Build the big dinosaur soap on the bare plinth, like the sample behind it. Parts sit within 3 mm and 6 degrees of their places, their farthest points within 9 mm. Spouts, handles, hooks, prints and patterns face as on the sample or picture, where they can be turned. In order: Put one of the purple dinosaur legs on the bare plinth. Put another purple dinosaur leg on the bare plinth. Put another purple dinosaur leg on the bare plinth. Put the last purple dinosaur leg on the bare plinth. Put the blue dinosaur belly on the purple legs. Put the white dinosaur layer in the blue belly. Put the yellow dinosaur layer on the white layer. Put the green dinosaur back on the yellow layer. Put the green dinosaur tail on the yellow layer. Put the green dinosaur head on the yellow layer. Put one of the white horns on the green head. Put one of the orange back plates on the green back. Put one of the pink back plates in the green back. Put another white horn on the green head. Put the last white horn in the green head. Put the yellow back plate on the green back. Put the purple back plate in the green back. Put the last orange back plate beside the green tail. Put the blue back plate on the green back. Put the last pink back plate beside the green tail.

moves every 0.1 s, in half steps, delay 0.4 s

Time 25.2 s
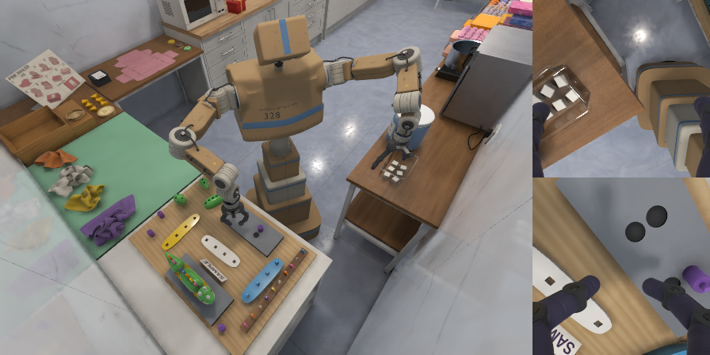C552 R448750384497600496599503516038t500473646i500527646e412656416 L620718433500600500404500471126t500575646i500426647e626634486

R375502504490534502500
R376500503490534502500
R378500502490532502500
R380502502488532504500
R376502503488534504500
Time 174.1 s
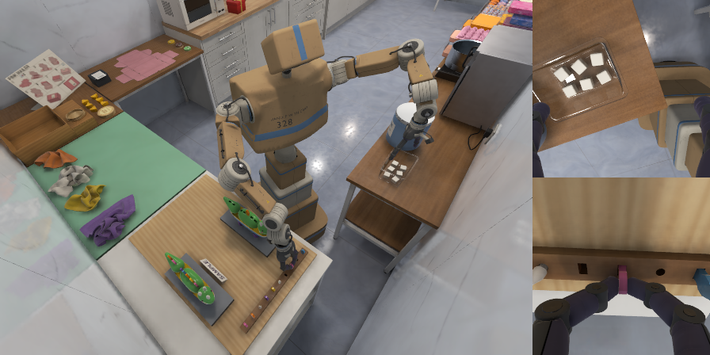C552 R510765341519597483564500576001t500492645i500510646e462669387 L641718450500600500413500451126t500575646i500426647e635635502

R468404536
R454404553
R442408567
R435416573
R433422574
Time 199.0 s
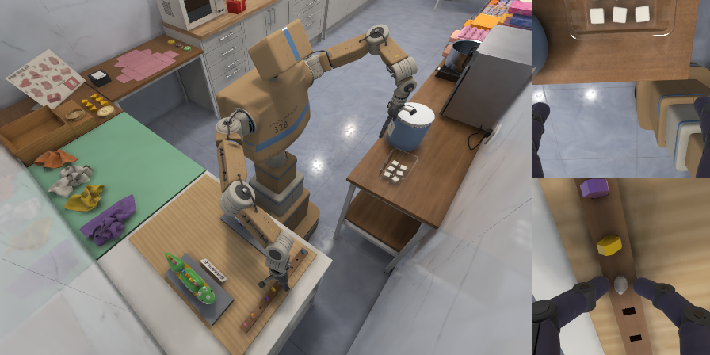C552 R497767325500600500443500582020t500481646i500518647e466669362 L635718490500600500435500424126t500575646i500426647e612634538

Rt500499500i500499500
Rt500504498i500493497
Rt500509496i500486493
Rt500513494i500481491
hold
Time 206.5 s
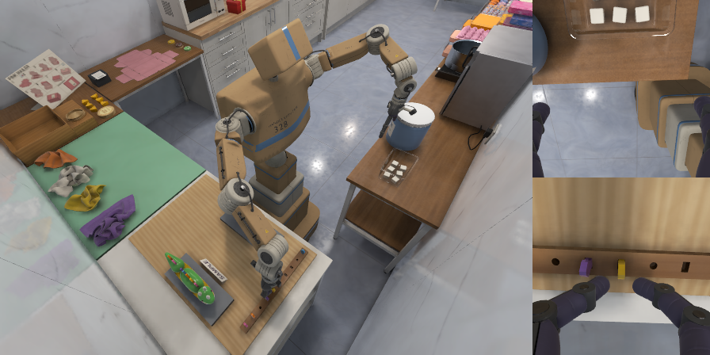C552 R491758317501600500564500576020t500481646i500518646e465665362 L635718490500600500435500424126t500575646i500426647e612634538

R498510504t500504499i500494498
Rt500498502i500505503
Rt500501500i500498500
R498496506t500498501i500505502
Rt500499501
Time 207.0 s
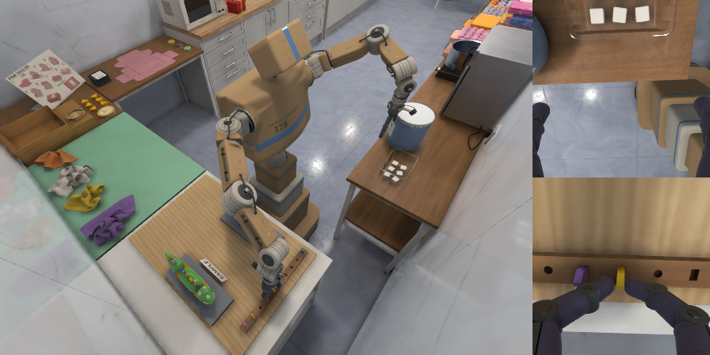C552 R490763317500600500565500576009t500485645i500511644e467669363 L635718490500600500435500424126t500575646i500426647e612634538

hold
Ri500502501
hold
Rt500505500i500496500
Ri500495500
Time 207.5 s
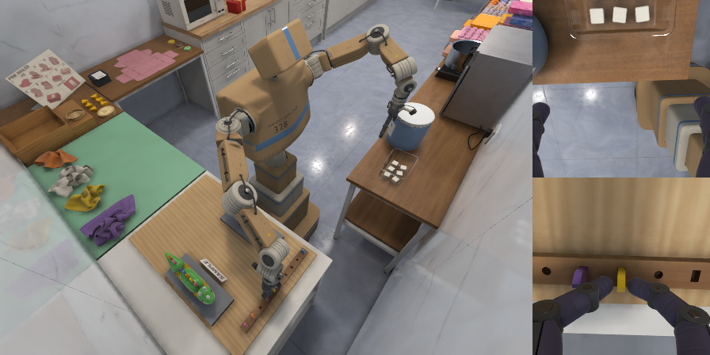C552 R491764317500600500565500576013t500484646i500514646e467669363 L635718490500600500435500424126t500575646i500426647e612634538

Rt500505500i500495500
Rt500505500i500495500
Rt500505500i500495500
Rt500504498i500494497
Rt500509495i500485492
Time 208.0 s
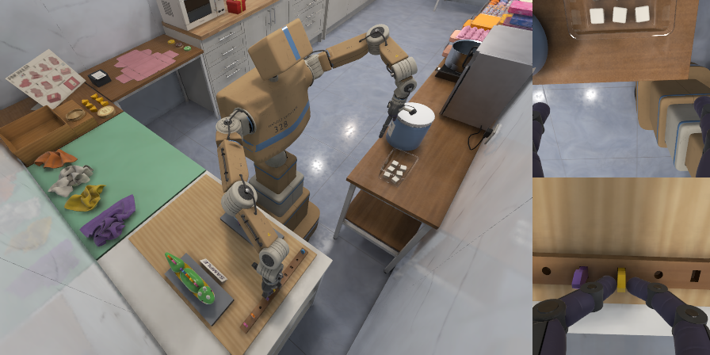C552 R491764318500600500565500576006t500488646i500512647e467669363 L635718490500600500435500424126t500575646i500426647e612634538

R498498504t500514492i500477487
Rt500515492i500477488
Rt500515492
Ri500477488
hold
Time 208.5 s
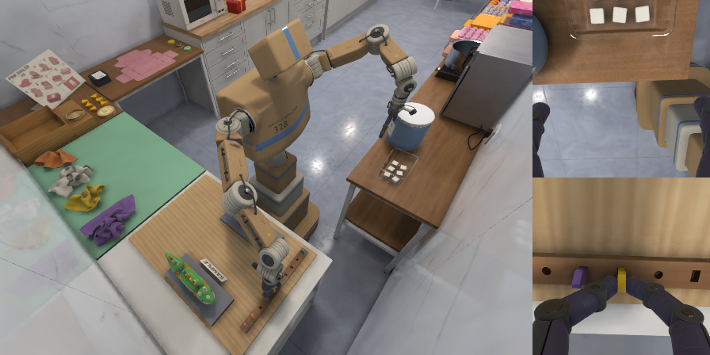C552 R491764317500600500565500576002t500491646i500509646e467669363 L635718490500600500435500424126t500575646i500426647e612634538

hold
R498482504
R498466504
R498456506
R498458506
R498472506
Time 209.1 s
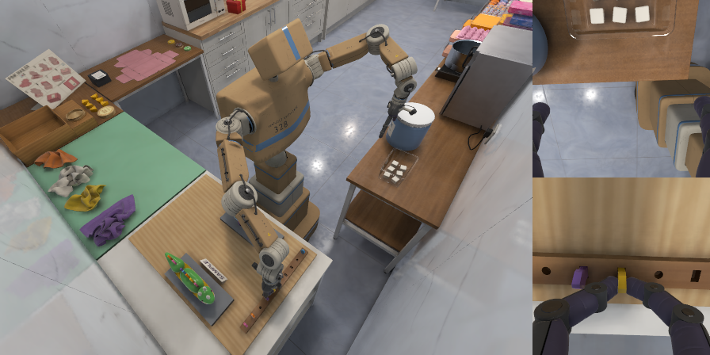C552 R491764317500600500565500576001t500491645i500509646e467670363 L635718490500600500435500424126t500575646i500426647e612634538

hold
hold
hold
B498501495
R498496504 B494505481
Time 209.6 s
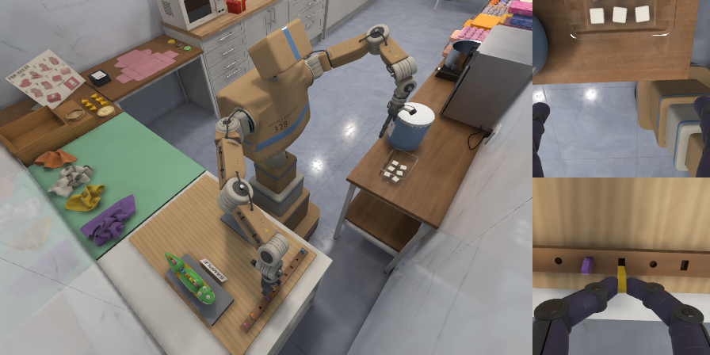C552 R490756317500600500565500576001t500491645i500509646e465664362 L635718490500600500435500424126t500575646i500426647e612634538

B489510464
B486513454
B486512456
B489509467
hold
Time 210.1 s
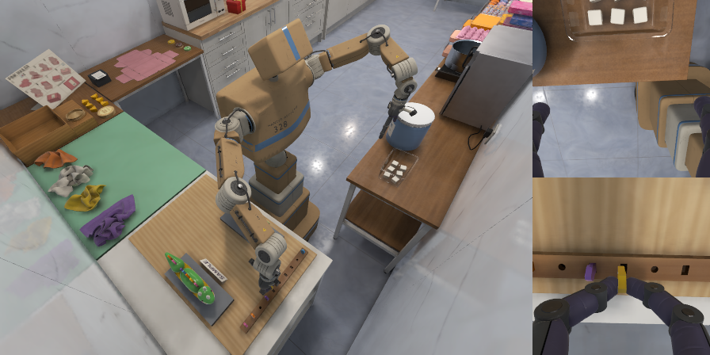C552 R486756319500600500567500574001t500491645i500509646e462664364 L635718488500600500434500425126t500575646i500426647e613634537

hold
hold
hold
hold
hold
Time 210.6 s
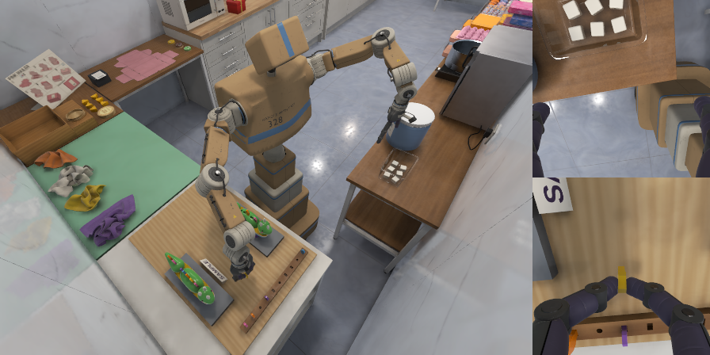C552 R464755329500600500576500566001t500492645i500509646e445664377 L633718479500600500425500434126t500575646i500426647e616634529

hold
hold
hold
hold
R501488520
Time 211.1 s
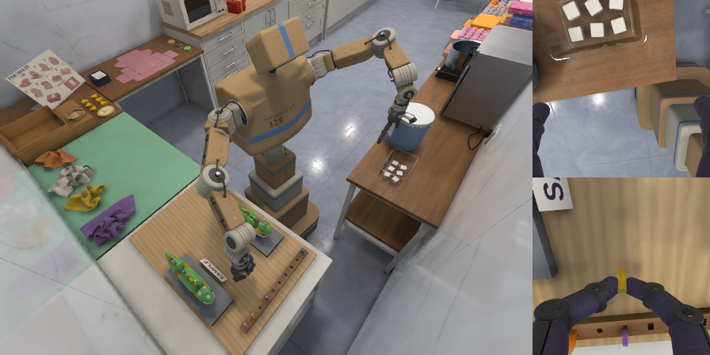C552 R464755329500600500575500566001t500492645i500509646e445664376 L633718479500600500425500434126t500575646i500426647e616634529

R503478536
R504464554500498500500
R504456569500496500500
R506448585500492500500
R508442596500492500500e444468516
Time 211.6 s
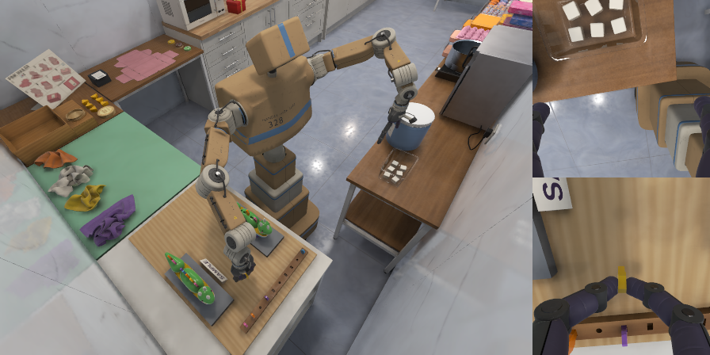C552 R465755330500600500575500566001t500492645i500509646e444663376 L633718479500600500425500434126t500575646i500426647e616634529

R508438601502492501500e452462517
R507438603503490499500e467460517
R508436605504490500500e476458516
R507440603504492502500e486462514
R506450596502494501500e493464512
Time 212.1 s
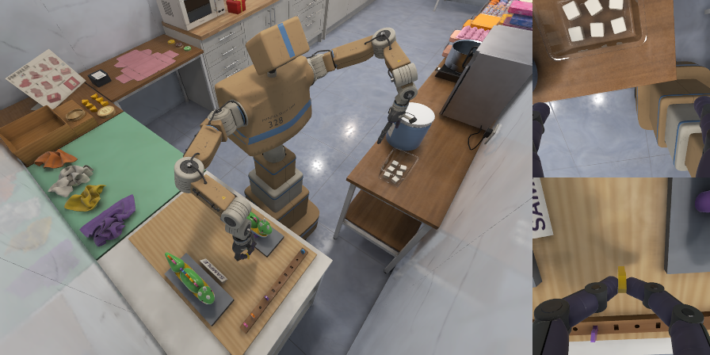C552 R466744348500600498572501569001t500492645i500509646e426656379 L633718479500600500425500434126t500575646i500426647e616634529

R506462589502494501500e496466509
R505482571e507478503
R503500551504498502500
R502508531
R500510515
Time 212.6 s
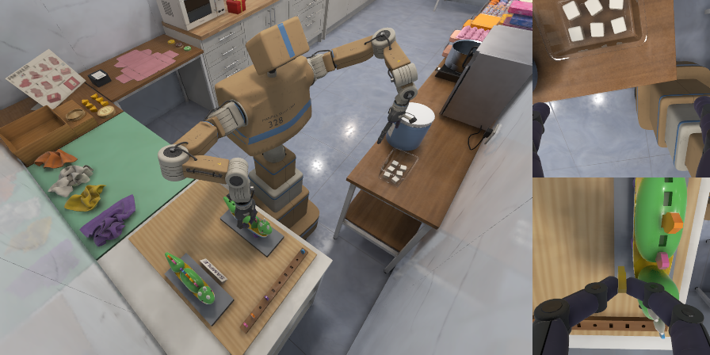C552 R468729373500600498567501574001t500492645i500509646e418646384 L633718479500600500425500434126t500575646i500426647e616634529

R500506506503500499500
hold
hold
hold
R499500502
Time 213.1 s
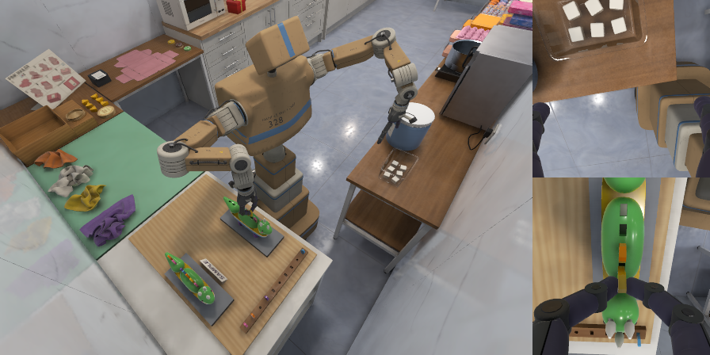C552 R469729385500600499565501576001t500492645i500509646e419644384 L633718479500600500425500434126t500575646i500426647e616634529

R498504499503500499500
R498506499
R498508499501500498500
R497508501501498498500
R498508504
R498506504
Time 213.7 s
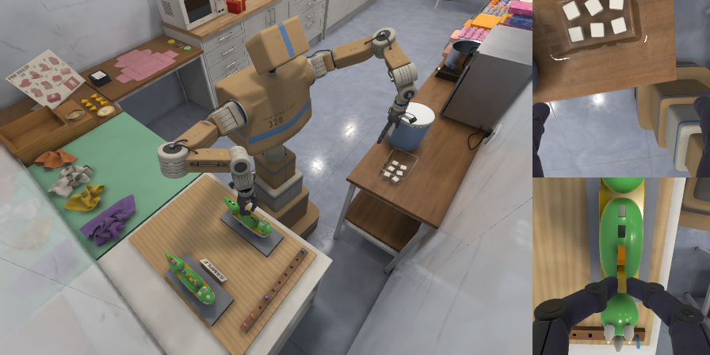C552 R469730385501600500565499576001t500492645i500509646e418645384 L633718479500600500425500434126t500575646i500426647e616634529

R499506502
R499508502
R499508502
R499508502
R497510501
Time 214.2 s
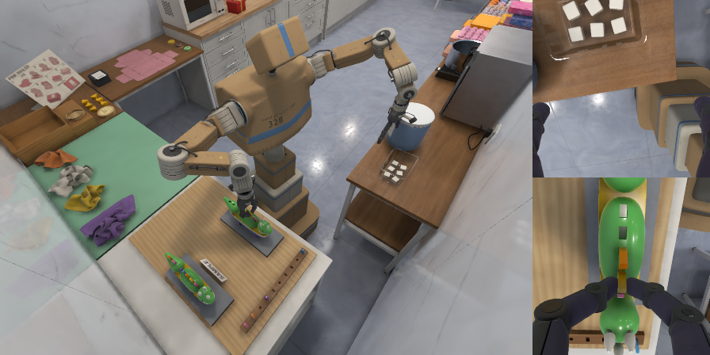C552 R469732385501600501565498576001t500492645i500509646e418646384 L633718479500600500425500434126t500575646i500426647e616634529

R497508501
hold
R499498502
hold
hold
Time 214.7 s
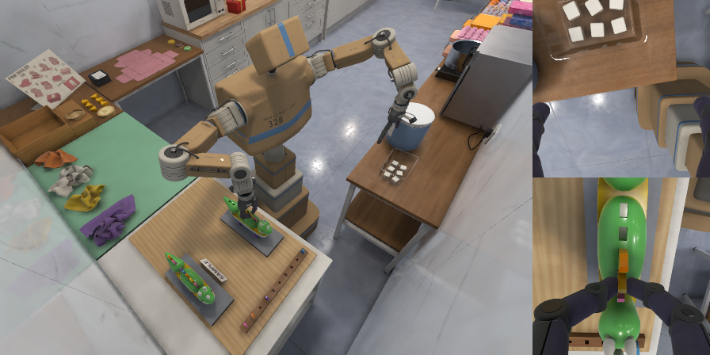C552 R469735385501600501564498576001t500492645i500509646e418647384 L633718479500600500425500434126t500575646i500426647e616634529

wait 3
Rt500513494i500479489
Rt500506498i500490496
Rt500499500i500501500
Rt500498500i500503500
Rt500496500i500504500
R498498504i500503500
hold
Rt500498500i500502500
Rt500498500
Rt500498500
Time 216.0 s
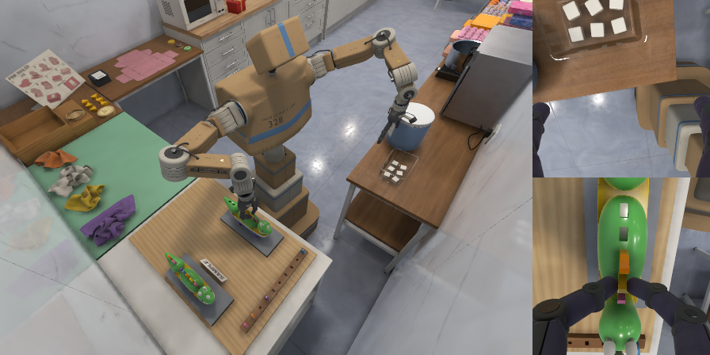C552 R469735384501600501565498576006t500489646i500512646e418647383 L633718479500600500425500434126t500575646i500426647e616634529

hold
R499484502t500499500
R499466502
R500452496
R502444486498500499500
R506458464497502497500
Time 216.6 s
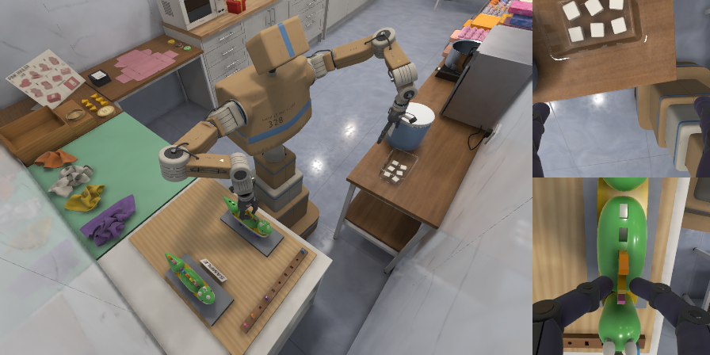C552 R469735385501600501565498576014t500485646i500515646e418647384 L633718479500600500425500434126t500575646i500426647e616634529

R511482437494500493500
R515510415491500490500
R517532401485500485500
R516546392482500482500e500526494
R516552392479500478500e500532494
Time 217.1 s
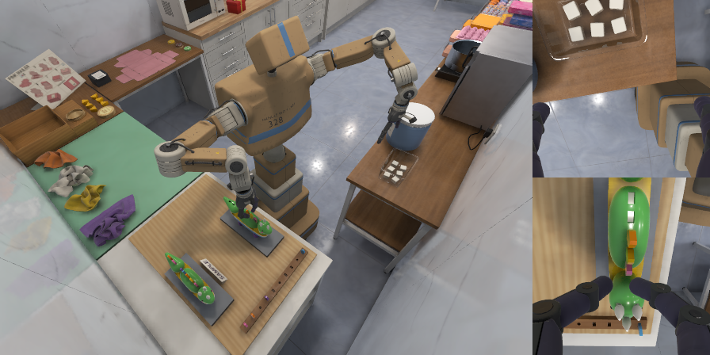C552 R470724379504600500565498576014t500484646i500515646e417644385 L633718479500600500425500434126t500575646i500426647e616634529

R518552393479502478500e499548491
R516554392479502478500e506550490
R516556392478502480500
R518554393476500479500
R519552397478500480500
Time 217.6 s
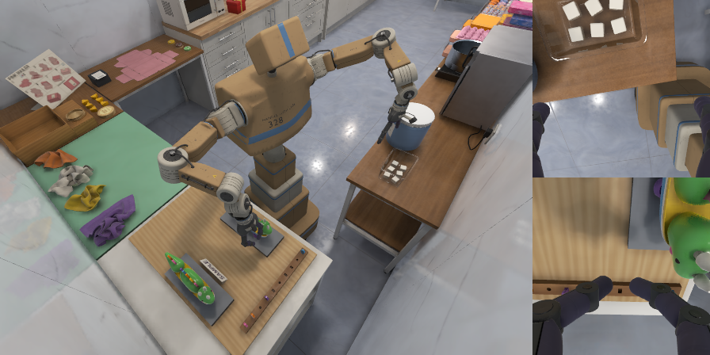C552 R476735352518598488564498576014t500484646i500515646e417650384 L633718479500600500425500434126t500575646i500426647e616634529

R515552400482502482500
R515548415486502486500
R513544436490500492500
R510532461
R505520483
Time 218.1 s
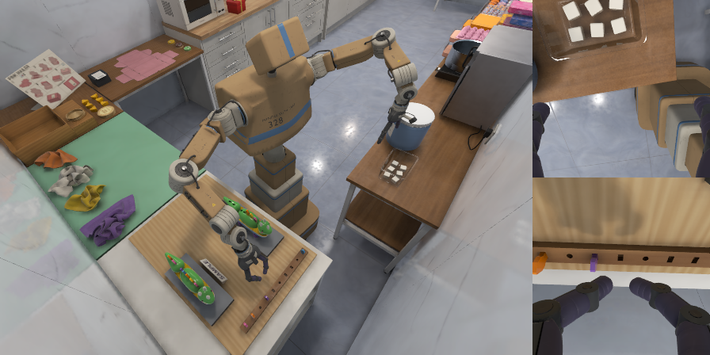C552 R481749324534590472565499576014t500484646i500515646e421660381 L633718479500600500425500434126t500575646i500426647e616634529

R502510496
hold
hold
R501506503
R501516503
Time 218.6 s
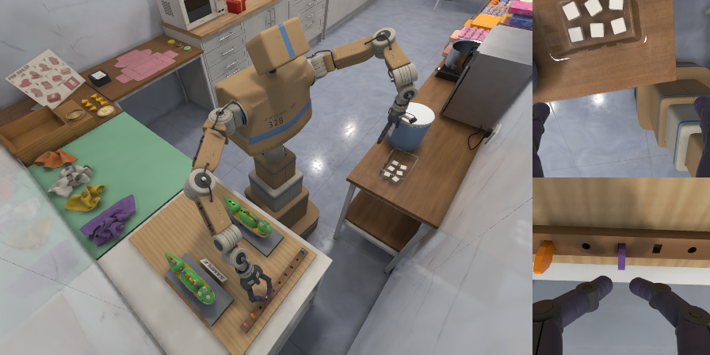C552 R483758310538587468565499576014t500484646i500515646e433669378 L633718479500600500425500434126t500575646i500426647e616634529

R502520505
R500518504
R498514504
R499510502
hold
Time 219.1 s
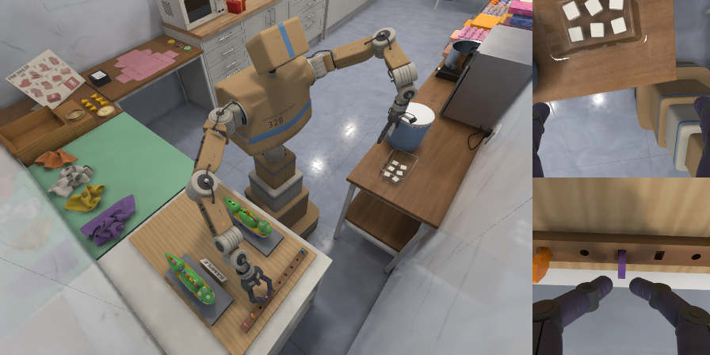C552 R484761310538587468565500576014t500484646i500515646e434671378 L633718479500600500425500434126t500575646i500426647e616634529

R500498504
hold
hold
Rt500504500i500496500
hold
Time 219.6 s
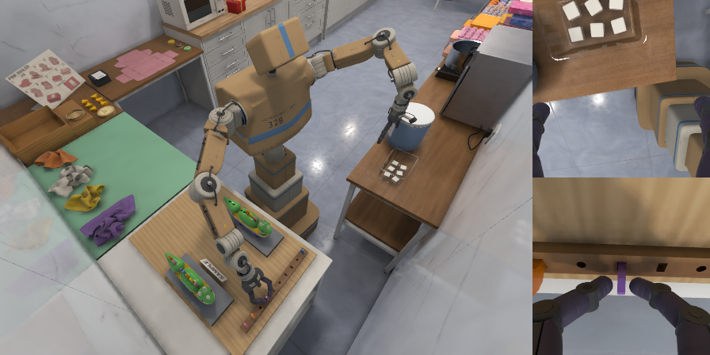C552 R484765310538587468565500576014t500484646i500515646e436674378 L633718479500600500425500434126t500575646i500426647e616634529

Rt500504500i500496500
Rt500504500i500495500
Rt500504500
Rt500501500i500499500
Rt500505497i500491496
Rt500511494i500482491
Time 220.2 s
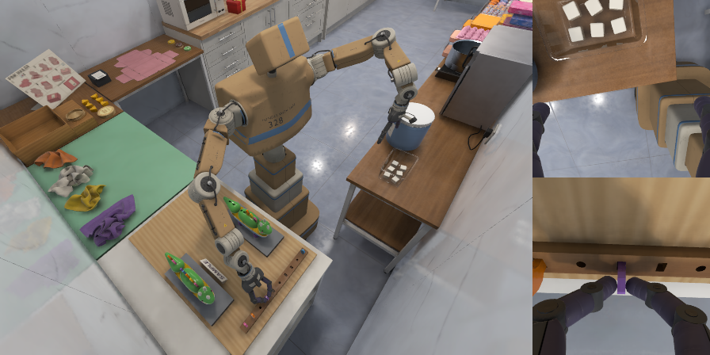C552 R484765310538586468565500576006t500488646i500511646e436674378 L633718479500600500425500434126t500575646i500426647e616634529

Rt500515492i500477487
Ri500478488
hold
hold
R498482504
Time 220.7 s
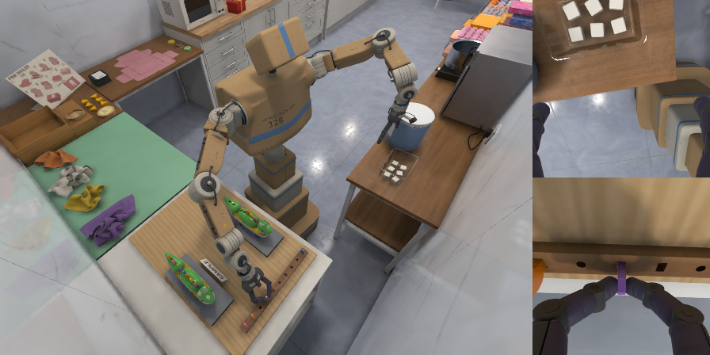C552 R484765310538587468565500576001t500491645i500509646e436674378 L633718479500600500425500434126t500575646i500426647e616634529

R498468504
R498456504
R501456503
R501470503
hold
R498496504
hold
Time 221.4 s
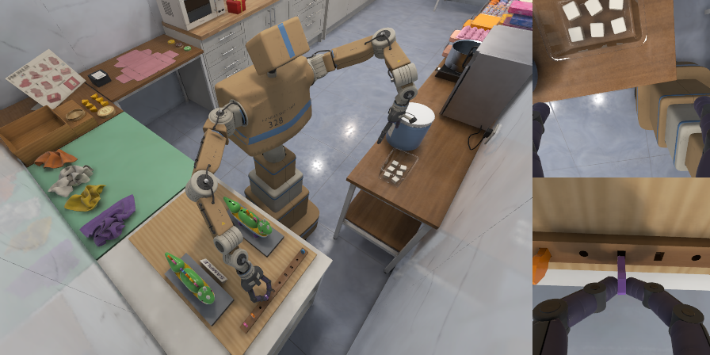C552 R483760310538586467565500576001t500491645i500509646e433671378 L633718479500600500425500434126t500575646i500426647e616634529

B499501499
B493506490
B481514473
B469524456
B462530447
B460532444
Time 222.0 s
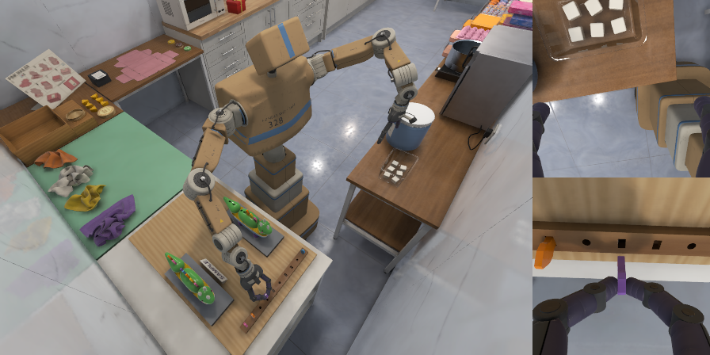C552 R483757310538587468565500576001t500491645i500509646e432669378 L633718479500600500425500434126t500575646i500426647e616634529

B465528450
B475519465
B488509483
hold
hold
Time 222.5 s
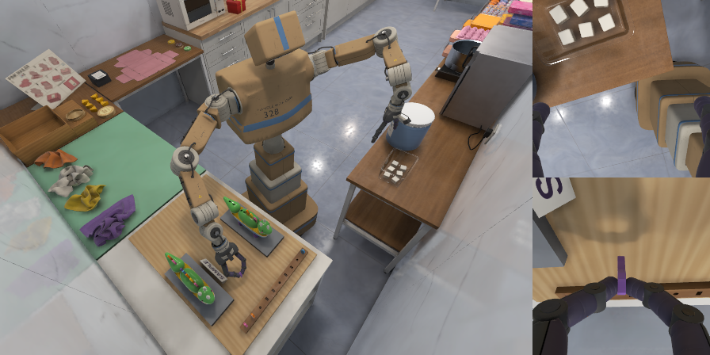C552 R454756334533586462576500565001t500491645i500509646e414668408 L627717479500600500416500446126t500575646i500426647e619634531

hold
hold
hold
hold
hold
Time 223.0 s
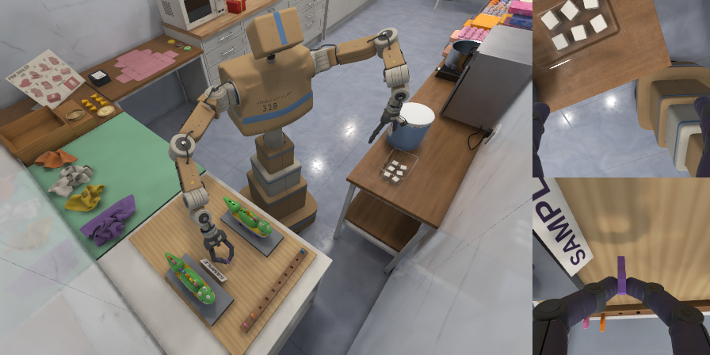C552 R444757344530587460580500560001t500491645i500509646e409669421 L626718477500600501413500451126t500575646i500426647e620635529

hold
hold
hold
R505486519
R509478536500498500500
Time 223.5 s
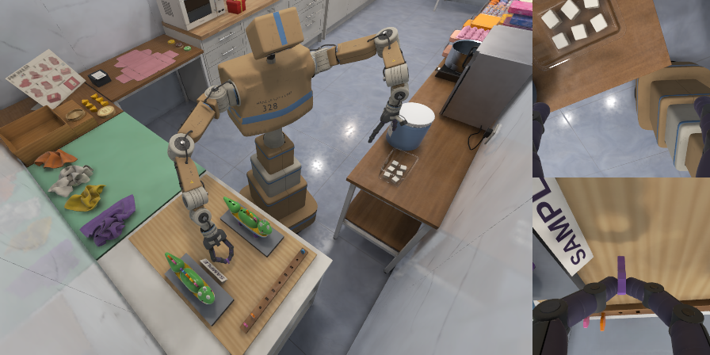C552 R444757345530586460580500560001t500491645i500509646e408669421 L625718477500600500413500451126t500575646i500426647e620634530

R515464558500494500500
R518456572500492500500
R522446589500488500500
R526442599500484500500
R526440604501484498500
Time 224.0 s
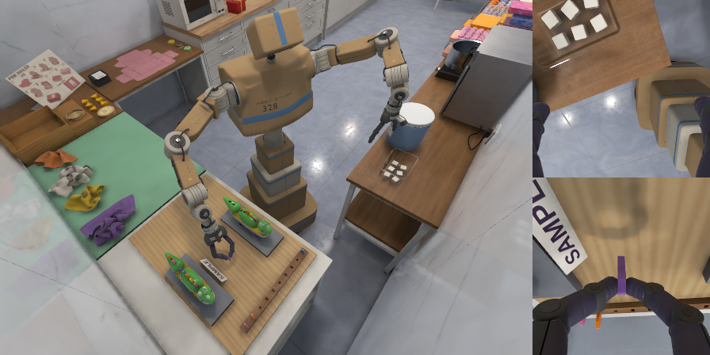C552 R445754349531587460579500561001t500491645i500509646e405667423 L625718477500600500413500451126t500575646i500426647e620634530

R528438605501484498500
R527442602502484501500
R525448597502486501500
R520462582503490499500
R516474565503494499500
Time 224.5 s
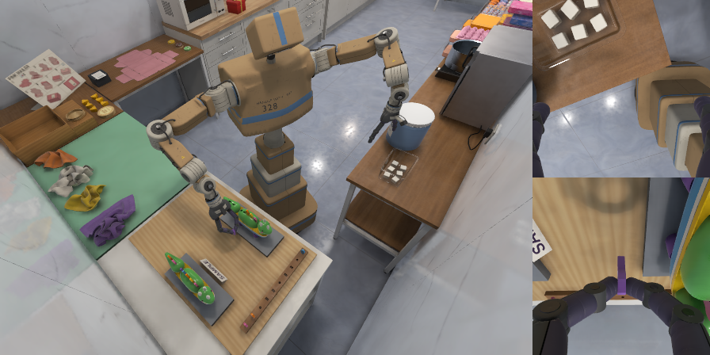C552 R451740373535586463572500569001t500491645i500509646e389662433 L625718478500600500413500451126t500575646i500426647e620634530

R511488541
R508500523
R504502510
hold
hold
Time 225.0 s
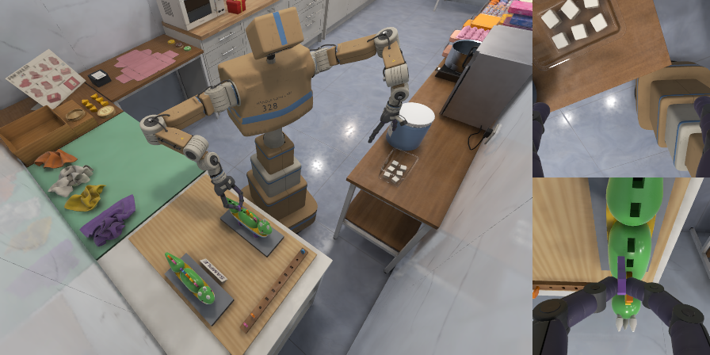C552 R456731394538586467566500575001t500491645i500509646e381661441 L625718478500600500413500451126t500575646i500426647e620634530

hold
R498500504
R497504501501498498500
R497506501503498497500
R497508501503500497500
R499508502
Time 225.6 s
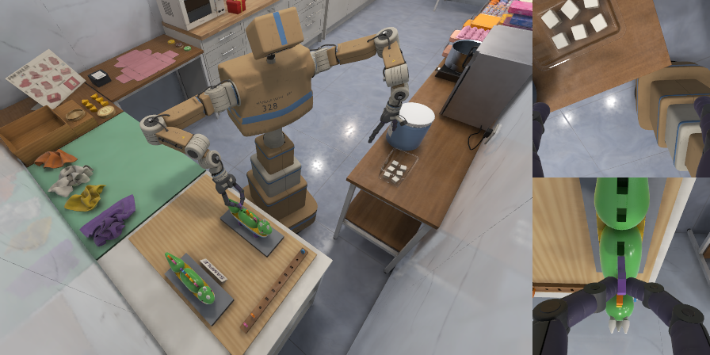C552 R457731396539586467565499576001t500491645i500509646e381661441 L625718478500600500413500451126t500575646i500426647e620634530

R499508502501500498500
R499506502
R501506503
R501506503
R498508504
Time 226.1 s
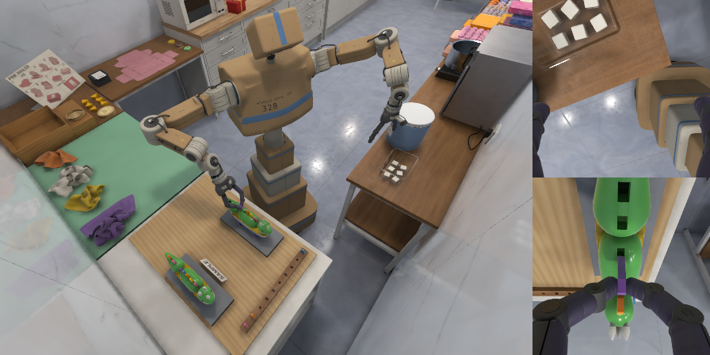C552 R457734395540586469565497576001t500491645i500509646e381662441 L625718477500600500413500451126t500575646i500426647e620634530

R499510502
R499510502
R499510502
R498512504
hold
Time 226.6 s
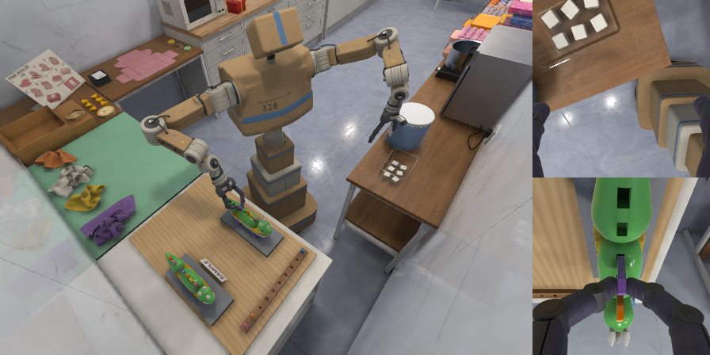C552 R457736395541586469565496576001t500491645i500509646e381663441 L625718478500600500413500451126t500575646i500426647e620634530

R498504504
hold
hold
R498498504t500507497i500488495
Rt500500501i500499500
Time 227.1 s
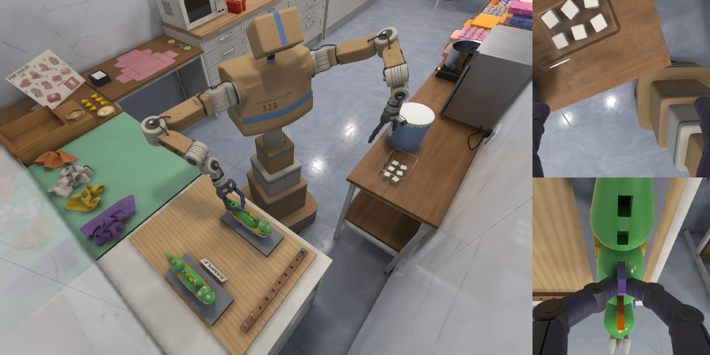C552 R457738395541586469565496576001t500491645i500509646e381663441 L625718478500600500413500451126t500575646i500426647e620634530

R498498504t500498500i500502500
R498496504t500496500i500504500
R498482504t500497499
R501462503
R501442503t500499500i500502500
R501428503t500498501i500502500
R501434503
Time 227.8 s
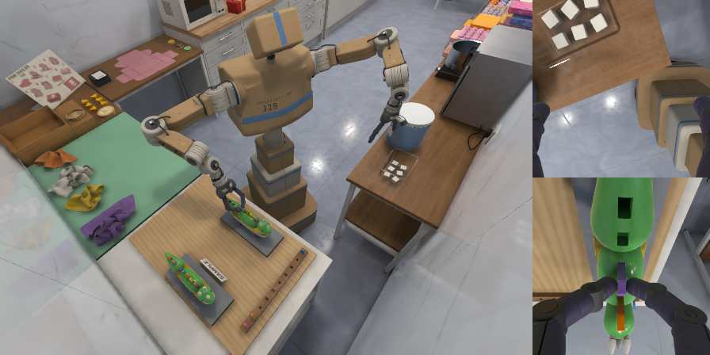C552 R456738395541586470565496576007t500488645i500512646e381663441 L625718477500600500413500451126t500575646i500426647e620634530

R501446503t500498501
R501466503
hold
hold
R499498502
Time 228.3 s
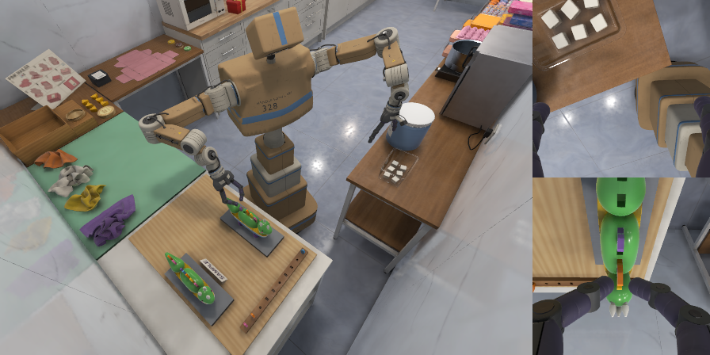C552 R457724395541586469565496576013t500485646i500515646e380661442 L625718478500600500413500451126t500575646i500426647e620634530

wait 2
B502499502
B508497509
B516494518
B524490527
B531487535
